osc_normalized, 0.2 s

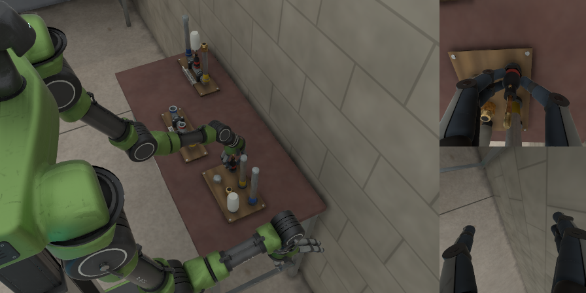R 582 -235 947, 55 -11 -83, 82 -13 56, 126, tips 0 -75 146, 12 74 147, -12 74 147. L 614 285 798, -4 1 -100, 99 -14 -4, 22, tips 0 20 145, 12 -20 147, -12 -19 147. Base. Camera 154 -593 2129, 26 58 -78, 90 -43 -1

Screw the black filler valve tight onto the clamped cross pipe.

[0.000, 0.000, 0.000, 0.000, 0.000, 0.000, -1.00, 0.000, 0.000, 0.000, 0.000, 0.000, 0.000, 0.000, 0.000, 0.000, 0.000, 0.000, 0.000, 0.000, 0.000, 0.000, 0.67, 0.000, 0.016, 0.001, 0.000, -0.014, 0.001, 0.000, 0.016, 0.000, 0.000, 0.000, 0.000]
